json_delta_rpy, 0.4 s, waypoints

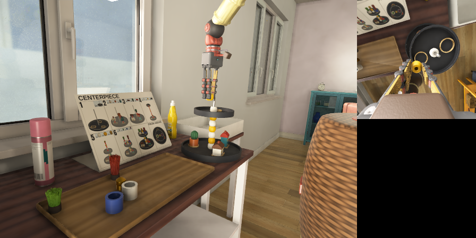R 606 -290 292, 0 1 -100, -26 -96 -1, 31. Base. Camera 198 611 361, 53 -83 -19, -84 -54 4

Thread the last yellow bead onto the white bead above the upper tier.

{"arm": {"position": {"x": 21.9, "y": -76.8, "z": 36.7}, "rotation": {"roll": -0.4, "pitch": 0.0, "yaw": 0.0}, "grip": 0.22}}
